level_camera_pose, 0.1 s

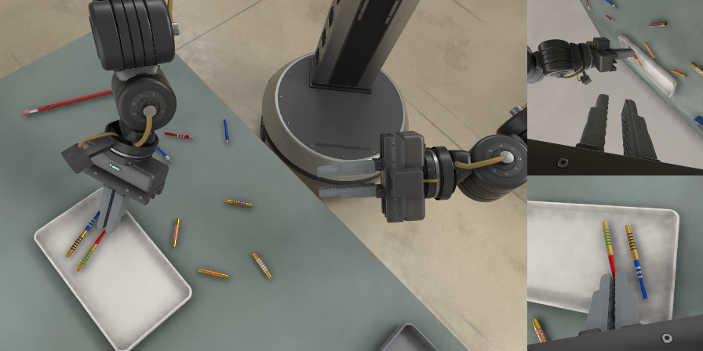R -160 613 197, -28 78 -56, -89 0 45, 3. L 142 495 225, -97 25 -2, 17 59 -79, 16. Camera 636, 10 90 42, 99 -11 0
R460653299472578444411500545003 L536624306403525498517559421016

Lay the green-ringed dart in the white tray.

R460654299472578444411500545016 L535624306403525498517559421016
